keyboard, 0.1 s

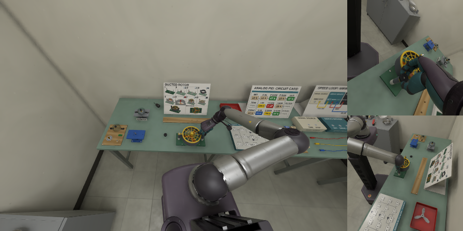R 239 786 435, 0 100 0, -95 0 -32, 18, tips 10 30 123, 26 61 125, 5 64 125, -10 43 56, -22 41 51. Base. Head -10 52. Camera 901, 0 79 62, 100 0 0

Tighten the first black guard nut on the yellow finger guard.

> s1 e3 x15
